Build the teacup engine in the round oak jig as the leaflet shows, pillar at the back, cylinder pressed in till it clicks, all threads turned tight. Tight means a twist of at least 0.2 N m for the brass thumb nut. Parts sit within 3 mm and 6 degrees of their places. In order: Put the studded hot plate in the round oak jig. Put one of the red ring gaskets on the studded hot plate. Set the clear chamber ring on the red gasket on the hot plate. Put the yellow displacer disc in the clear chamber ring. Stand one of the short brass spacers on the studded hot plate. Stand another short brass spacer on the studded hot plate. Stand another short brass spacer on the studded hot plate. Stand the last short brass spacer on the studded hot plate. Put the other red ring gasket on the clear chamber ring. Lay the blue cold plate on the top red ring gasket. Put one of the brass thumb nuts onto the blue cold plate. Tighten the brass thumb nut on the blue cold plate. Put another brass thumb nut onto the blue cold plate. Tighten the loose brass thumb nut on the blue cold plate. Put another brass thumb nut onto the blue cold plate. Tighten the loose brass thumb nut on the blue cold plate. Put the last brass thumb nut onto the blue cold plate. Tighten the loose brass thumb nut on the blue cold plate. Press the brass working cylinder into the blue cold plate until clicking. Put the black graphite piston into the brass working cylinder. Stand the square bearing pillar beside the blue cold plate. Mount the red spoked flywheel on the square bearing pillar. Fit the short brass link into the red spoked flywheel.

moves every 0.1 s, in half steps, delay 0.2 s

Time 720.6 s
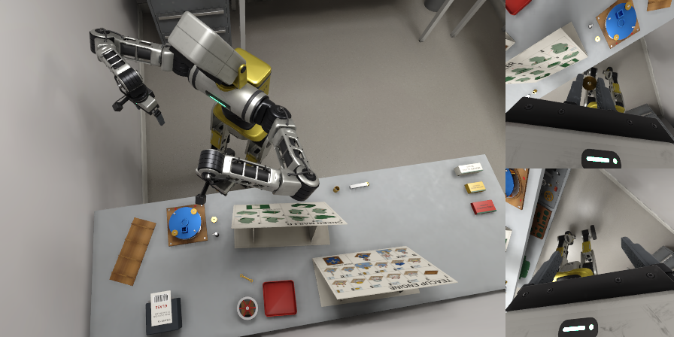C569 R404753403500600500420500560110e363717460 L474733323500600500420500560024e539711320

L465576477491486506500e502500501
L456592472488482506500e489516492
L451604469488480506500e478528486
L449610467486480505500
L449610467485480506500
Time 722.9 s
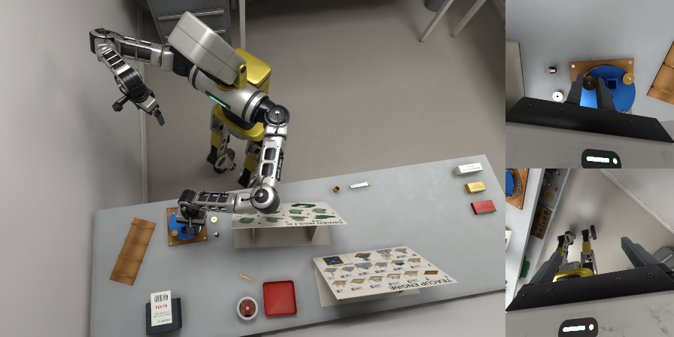C569 R404753403500600500420500560110e363717460 L442812302495594466401500513024e513738315

hold
L500504497
L500506500
L500508500
L500508500
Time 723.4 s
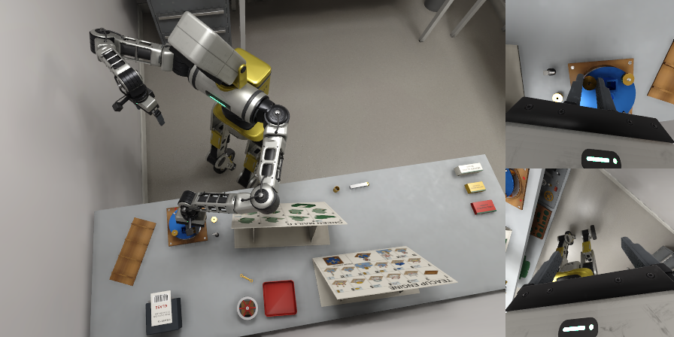C569 R404753403500600500420500560110e363717460 L442814301495594466401500515024e513738315

L500510500
L499510502
L500500500
hold
hold
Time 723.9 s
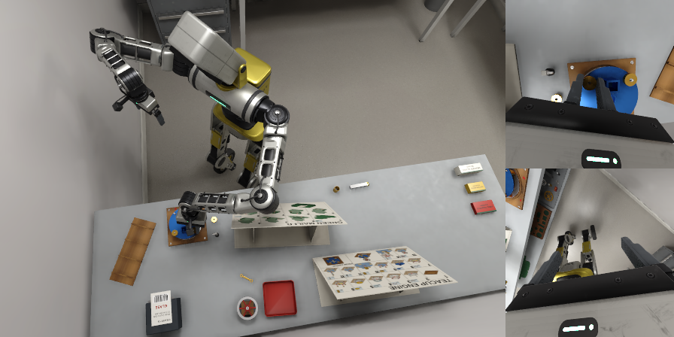C569 R404753403500600500420500560110e363717460 L442815301495594466401500515024e512739315

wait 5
L499502502
L500502503
L502502501
L501502498
hold
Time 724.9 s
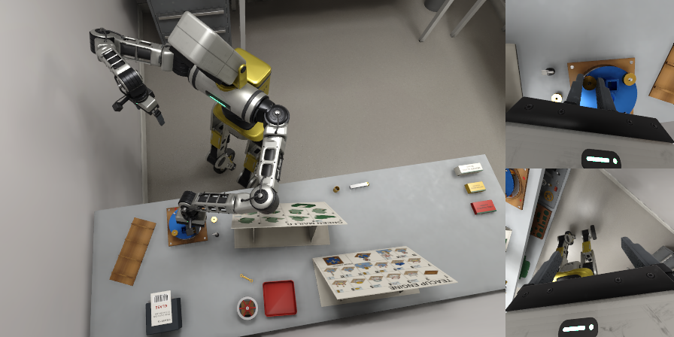C569 R404753403500600500420500560110e363717460 L442815301495594466401500515024e513739315

L498500499
L497500500
hold
L499500502
hold
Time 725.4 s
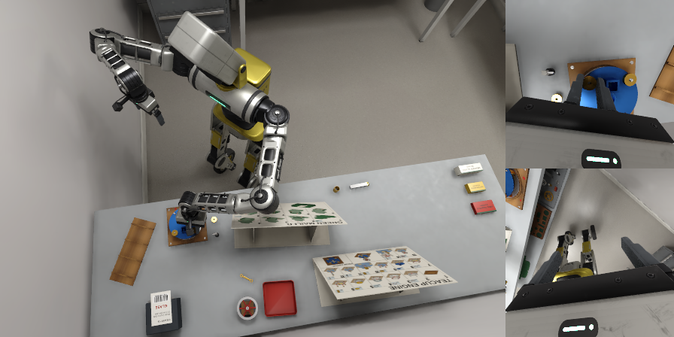C569 R404753403500600500420500560110e363717460 L442815301495594466401500514024e512739315

L500502500
L500504500
L500506500
L500506500
L500508500
L500508500
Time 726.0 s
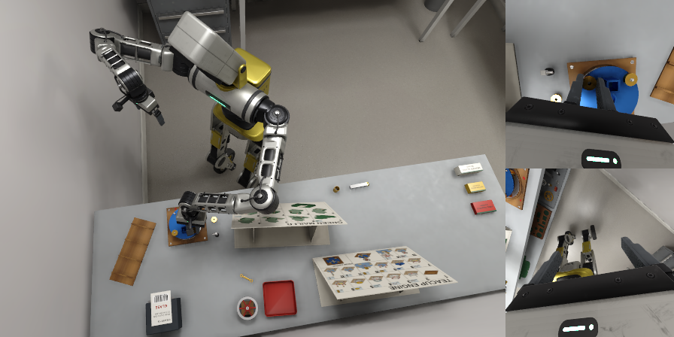C569 R404753403500600500420500560110e363717460 L442816301495594466401500515024e512740315

L500508500
L500508500
L500508500
hold
hold
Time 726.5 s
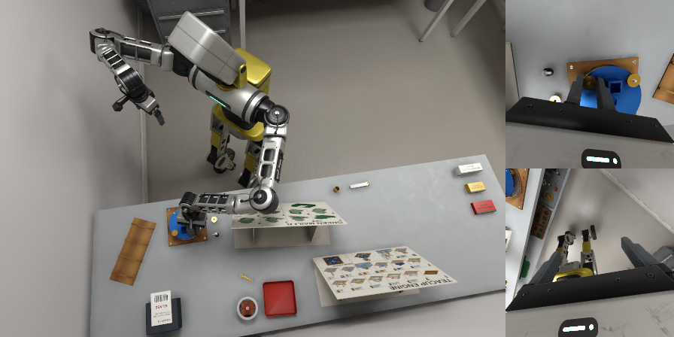C569 R404753404500600500420500560110e363717460 L442818301495594466401500514024e512741315

L500500500
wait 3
L498500499500500500510
L498500499500500500509
hold
L500502500
hold
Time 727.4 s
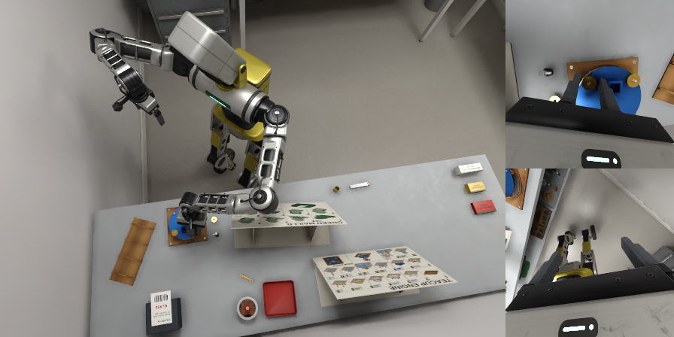C569 R404753403500600500420500560110e363717460 L442818301495594466401500514033e512741315

L502506501512500497500
L500508503526500495500
L499506504534500495500
L499502504535500496500
L500502503531500495500
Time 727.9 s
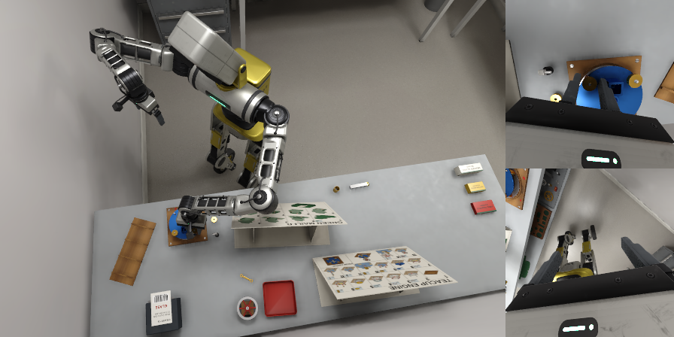C569 R404753403500600500420500560110e363717460 L442819302497598478401501514033e511742315

L500502503525500496500
L500502503514500498500
hold
L500500500
hold
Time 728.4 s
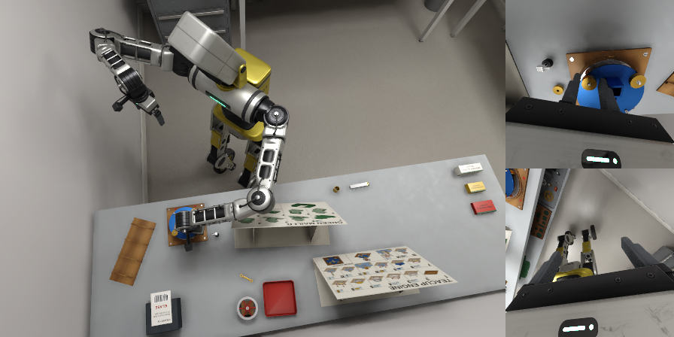C569 R404753403500600500420500560110e363717460 L442820302500600500401500515033e510745316

hold
hold
L500500500500500500483
hold
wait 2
L500500500500522500500
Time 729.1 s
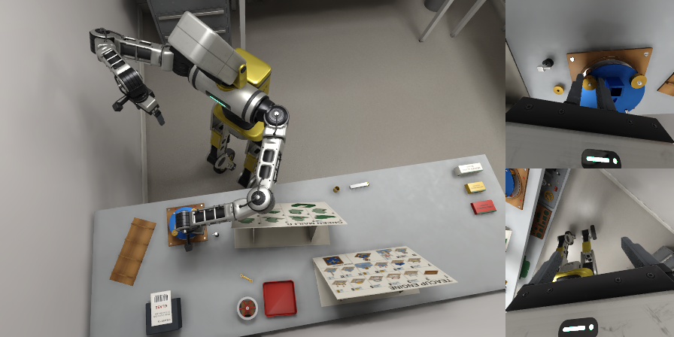C569 R404753403500600500420500560110e363717460 L442819302501600500401501514024e510745316

L500500500500564500500e500496500
L500500500500594500500
L500500500500606500500
L500500500502608501500e503496500
L500500500500608500500
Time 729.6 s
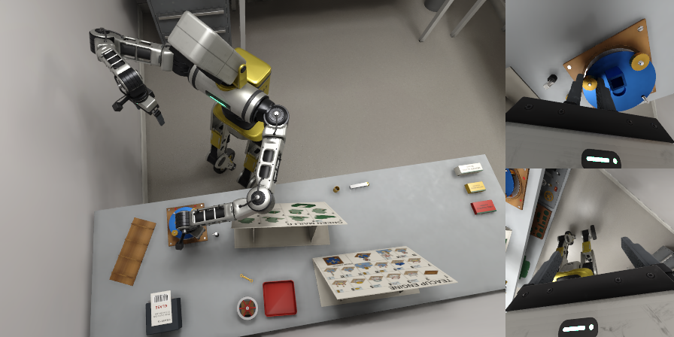C569 R404753403500600500420500560110e363717460 L442819302500600500436500577024e510745316

L500500500500608500500
L500500500502608501500
L500500500500608500500e496498499
L500500500500608500500
L500500500501606498500
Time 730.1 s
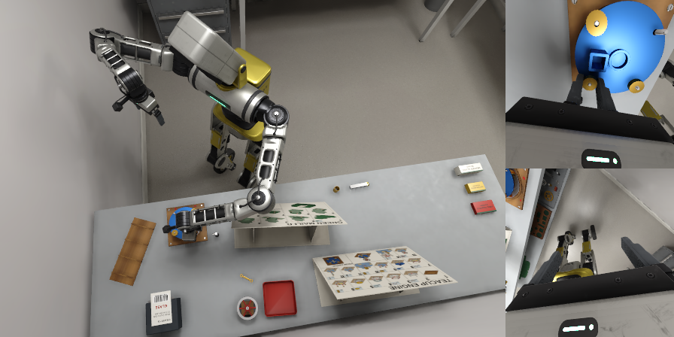C569 R404753403500600500420500560110e363717460 L442819302500600500532500595024e510744316

L500500500501606498500e497496500
L500500500500608500500
L500500500500608500500
L500500500501608498500
L500500500501608498500e494496501
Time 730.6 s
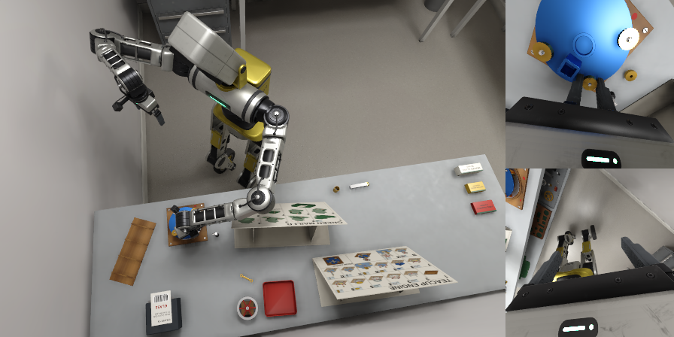C569 R404753403500600500420500560110e363717460 L442820302500600500597500522024e510744316

L500500500501608498500
L500500500500608500500
L500500500500608500500
L500500500500608500500e496498499
L500500500500588500500
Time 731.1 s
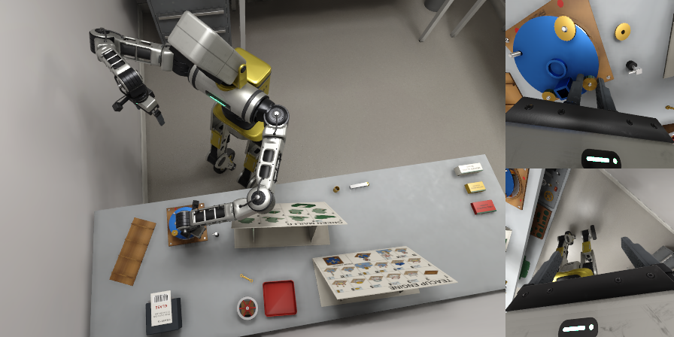C569 R404753403500600500420500560110e363717460 L442820302500600500570500428024e510744316

L500500500500544500500
hold
hold
L500500500500500500510
L500500500500500500507
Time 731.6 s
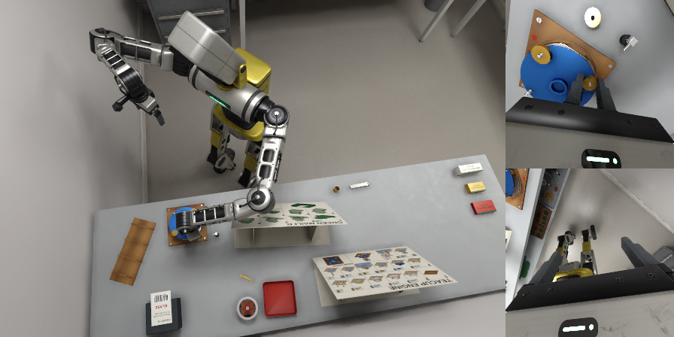C569 R404753403500600500420500560110e363717460 L442820302500600500546500411024e510744316

L500500500500496500500
L500500500500458500500
L500500500500416500500e496496499
L500500500500396500500
L498498499500392500500
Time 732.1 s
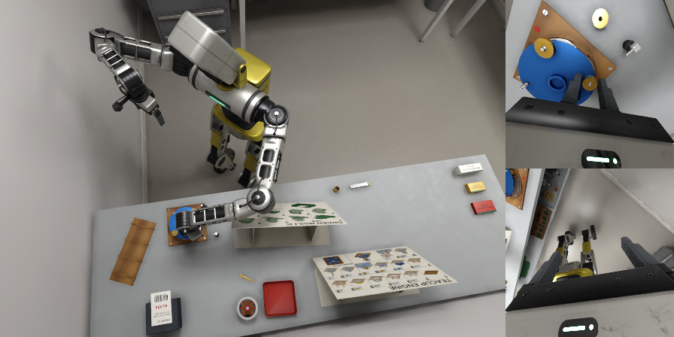C569 R404753403500600500420500560110e363717460 L442820302500600500578500437031e510744316

L500498500500390500500
L500500500500390500500e500498500
L500502500500392500500
L500500500500392500500
L500500500500390500500e500498500
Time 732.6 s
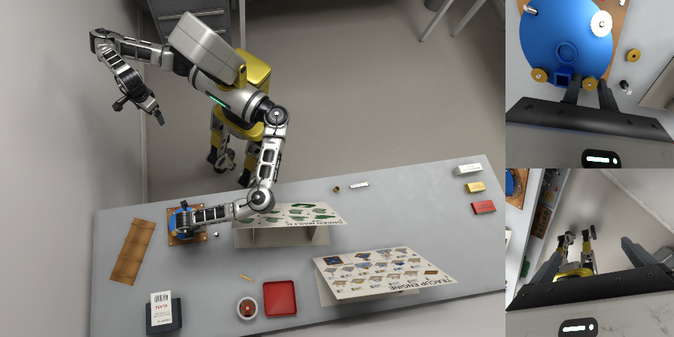C569 R404753403500600500420500560110e363717460 L442819302500600500597500525031e510744316

L500500500500390500500
L500500500500392500500
L500500500500392500500e500498500
L500500500500390500500
L499500502500390500500
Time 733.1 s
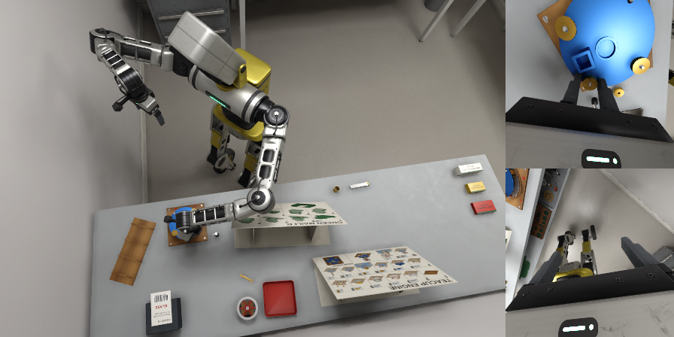C569 R404753403500600500420500560110e363717460 L442820302500600500528500596031e510744316

L500500500500392500500e500500500
L500500500500392500500
L500500500500390500500
L500500500500390500500e500498500
L500500500500392500500
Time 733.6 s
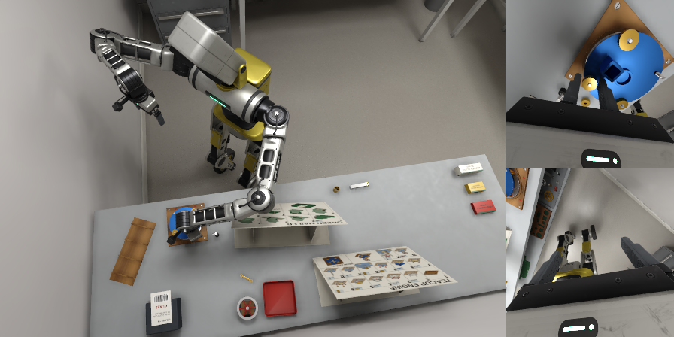C569 R404753403500600500420500560110e363717460 L442820302500600500424500565031e510745316

L500500500500392500500
L500500500500390500500e500500500
L500500500500390500500
L500500500500392500500
L500500500500396500500e500500500
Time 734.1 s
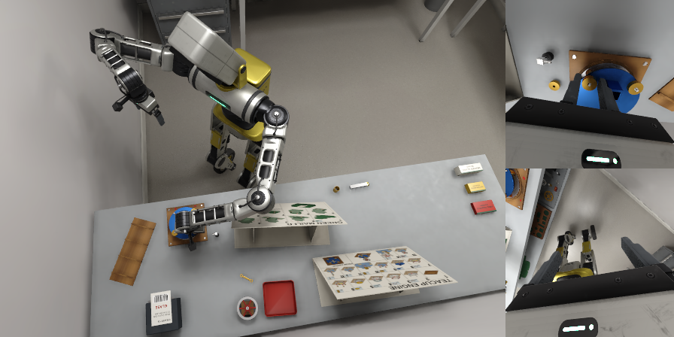C569 R404753403500600500420500560110e363717460 L442819302500600500403500478031e510745316

L500500500500432500500
L500500500500476500500
hold
L500500500500500500485
hold
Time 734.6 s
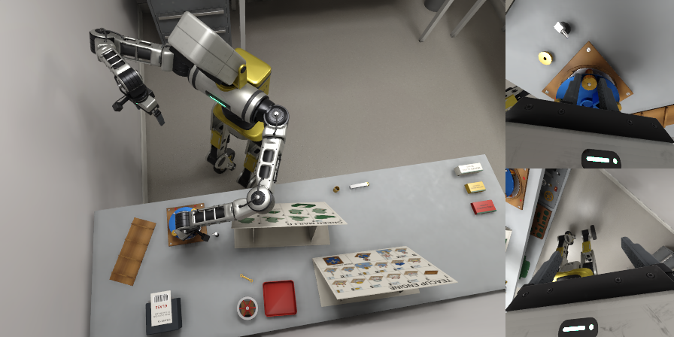C569 R404753403500600500420500560110e363717460 L442819302500600500426501433030e510745316

hold
hold
L500500500500506500500
L500500500500542500490
L500500500500584500500
L500500500500604500500e500494500
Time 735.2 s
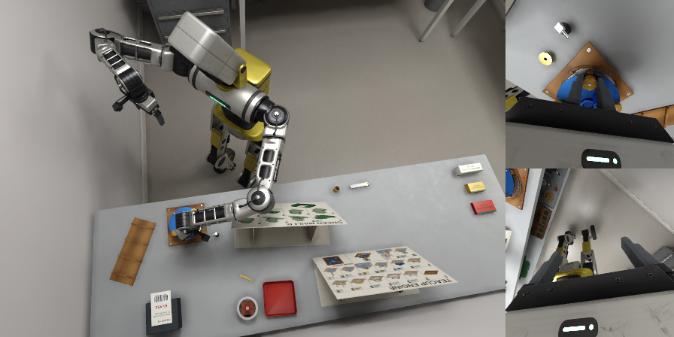C569 R404753403500600500420500560110e363717460 L442819302501600500418501443024e510745316

L500500500500608500500
L500500500500610500500
L500500500502610501500
L500500500502610501500e498496499
L500500500500608500500
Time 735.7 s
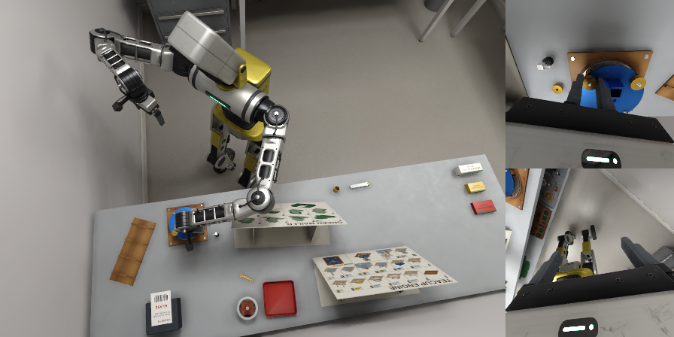C569 R404753403500600500420500560110e363717460 L442820302501600500405501531024e510745316

L500500500500608500500
L500500500502610501500
L500500500502610501500e496498499
L500500500501610498500
L500500500501608498500
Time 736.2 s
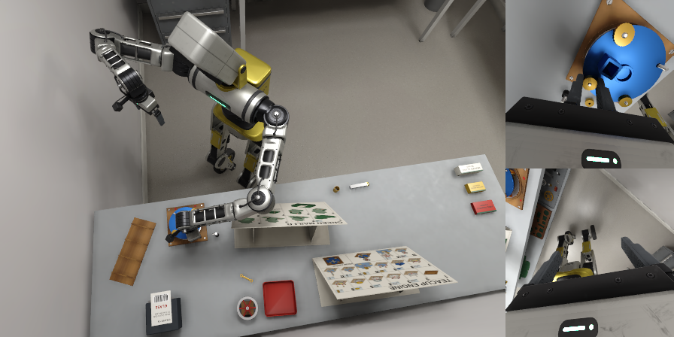C569 R404753403500600500420500560110e363717460 L442820302500600500488500599024e510744316

L500498500503608500500e500498500
L500498500502610501500
L500498500500610500500
L500498500500608500500e500496500
L500498500500608500500
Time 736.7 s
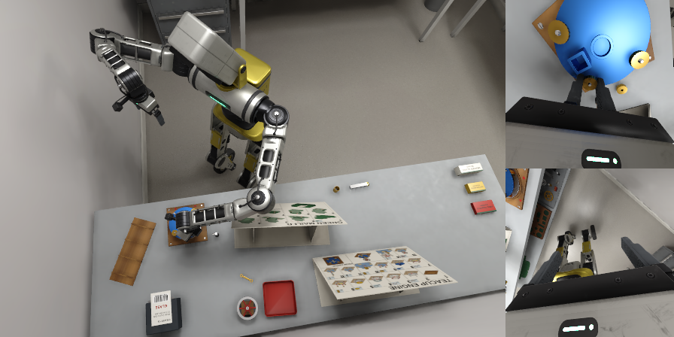C569 R404753403500600500420500560110e363717460 L442820302500600500573500569024e510745316

L500498500501610498500
L500498500501610498500e497496500
L500498500500610500500
L500498500500610500500
L500498500500610500500
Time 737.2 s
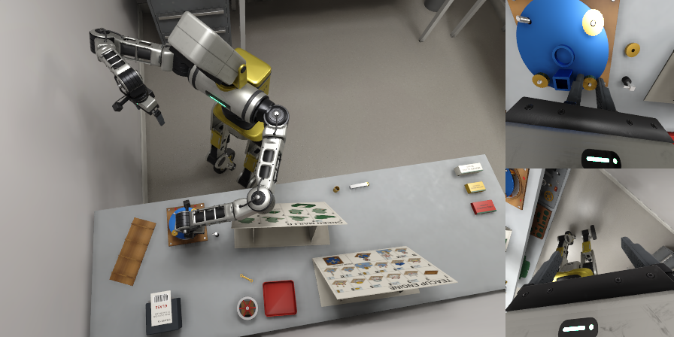C569 R404753403500600500420500560110e363717460 L442820302500600500596500473024e510744316

L500498500500604500500e496494499
L500498500500566500500
L500498500500524500500
hold
hold
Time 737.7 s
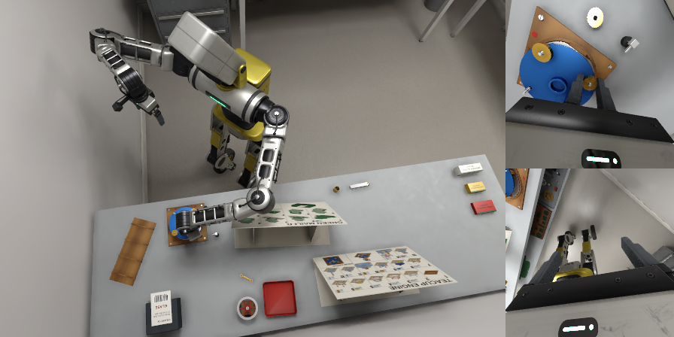C569 R404753403500600500420500560110e363717460 L442820302500600500546500411024e510744316

hold
hold
L500496500
hold
hold
L498496499500500500510
L498496499500500500507
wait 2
L502502501500480500500
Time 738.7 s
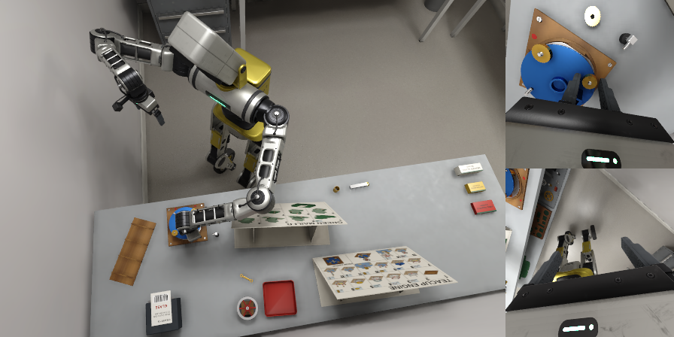C569 R404753404500600500420500560110e363717460 L442819302500600500546500411031e509743316

L502500501500436500500
L500500500500404500500
L500500500500394500500e500498500
L500500500500390500500
L500500500500390500500
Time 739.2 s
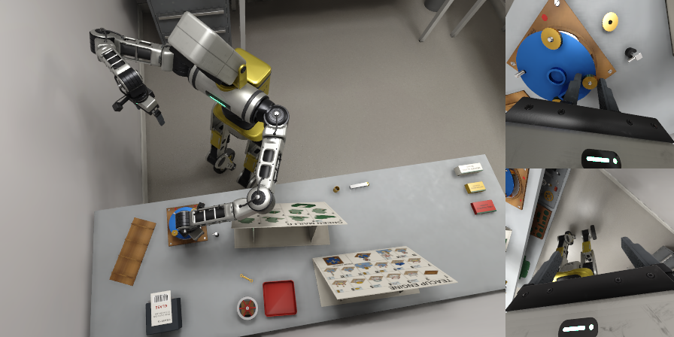C569 R404753403500600500420500560110e363717460 L442819302500600500589500454031e510744316

L500502500500392500500e497498500
L500500500500392500500
L499500502500390500500
L502502501501390498500
L500500500500390500500e496498499
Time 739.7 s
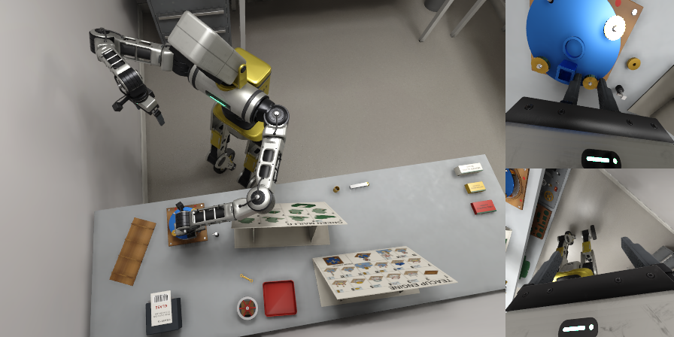C569 R404753403500600500420500560110e363717460 L442819302500600500590500544031e510744316

L500500500500392500500
L500498500500392500500
L500500500500390500500e500498500
L500500500500390500500
L500500500500392500500
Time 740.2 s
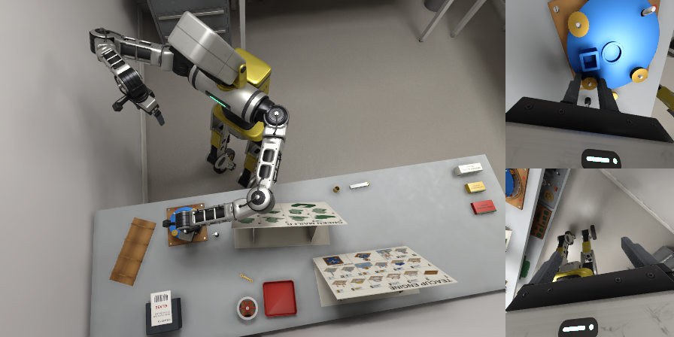C569 R404753403500600500420500560110e363717460 L442819302500600500497500600031e510744316

L500500500500392500500e500500500
L500500500500390500500
L500500500500390500500
L500500500500392500500e500498500
L500500500500392500500
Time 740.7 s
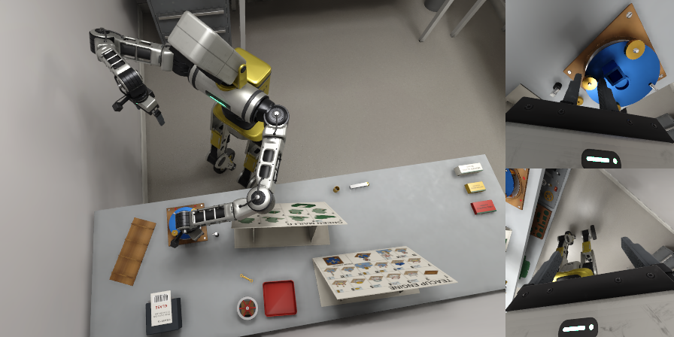C569 R404753403500600500420500560110e363717460 L442819302500600500412500548031e510745316

L500500500500390500500
L502500501500390500500e498500499
L500500500500392500500
L499500502500412500500
L500500500500454500500
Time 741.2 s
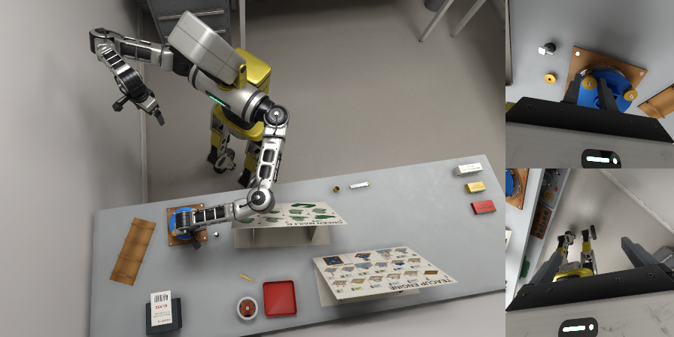C569 R404753403500600500420500560110e363717460 L442819302500600500409500458031e510744316

hold
hold
L500500500500502500485
hold
hold
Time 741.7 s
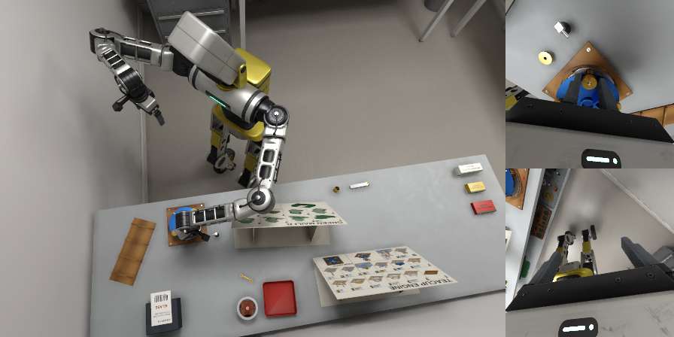C569 R404753403500600500420500560110e363717460 L442819302500600500426500433031e510745316

hold
L500500500500520500500
L500500500500564500500e496494499
L500500500500596500500
L498500499500608500500
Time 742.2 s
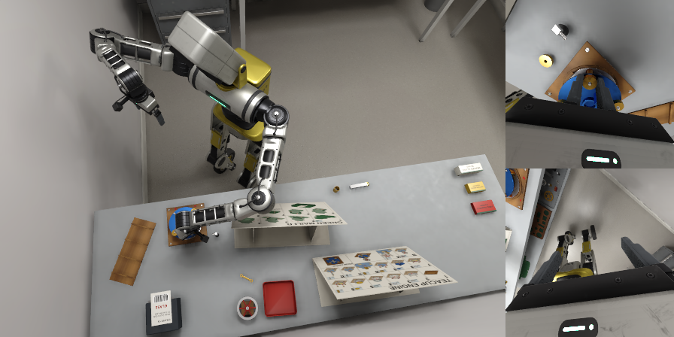C569 R404753403500600500420500560110e363717460 L442819302500600500413500451024e510744316

L498500499500610500500
L498500499500608500500e497498500
L498500499500608500500
L498500499500610500500
L498500499500610500500e500498500
